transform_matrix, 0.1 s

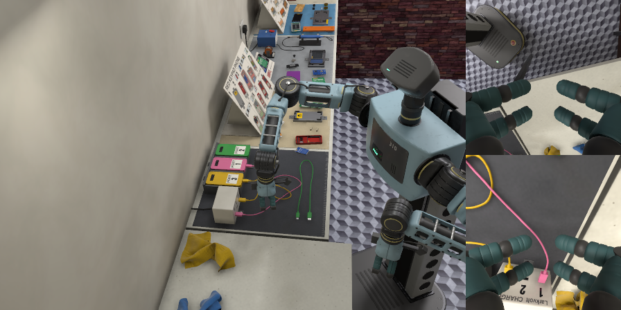R 502 -143 73, 5 -1 -100, 25 97 0, 23, tips 19 -19 109, 19 20 109, -19 19 109, -19 -20 109. L 312 318 201, 0 0 -100, 70 71 0, 26, tips 19 21 109, 19 -21 109, -19 -21 109, -19 21 109. Base. Camera 844 914 1321, -17 -73 -66, -94 31 -11
right matrix: -0.968 0.245 0.047 0.502 0.245 0.969 -0.014 -0.143 -0.049 -0.002 -0.999 0.073; gripper: 0.023; thumb: 0.019 -0.019 0.109; index: 0.019 0.020 0.109; middle: -0.019 0.019 0.109; ring: -0.019 -0.020 0.109
left matrix: -0.710 0.704 0.004 0.312 0.704 0.710 -0.003 0.318 -0.005 0.001 -1.000 0.201; gripper: 0.026; thumb: 0.019 0.021 0.109; index: 0.019 -0.021 0.109; middle: -0.019 -0.021 0.109; ring: -0.019 0.021 0.109
base: 0.000 0.000 0.000

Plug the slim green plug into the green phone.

right matrix: -0.994 -0.101 0.039 0.467 -0.101 0.995 0.002 -0.137 -0.039 -0.002 -0.999 0.074; middle: -0.019 0.020 0.109
left matrix: -0.710 0.704 0.004 0.313 0.704 0.710 -0.002 0.318 -0.004 0.002 -1.000 0.200; gripper: 0.025; index: 0.019 -0.020 0.109; middle: -0.019 -0.020 0.109
